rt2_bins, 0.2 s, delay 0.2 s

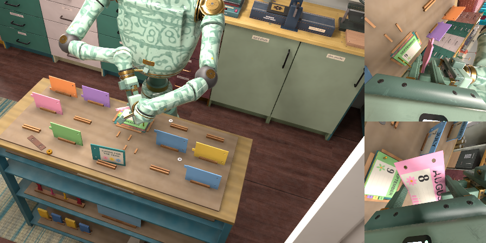R 387 36 173, 44 46 -77, 55 55 64, 94. L 436 38 196, -54 -55 -64, -45 -46 77, 24. Base. Camera 1346 463 1166, -68 -15 -72, -31 95 10

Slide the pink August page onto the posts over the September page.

0 128 128 128 128 128 128 37 136 136 138 128 128 128 199 128 128 128
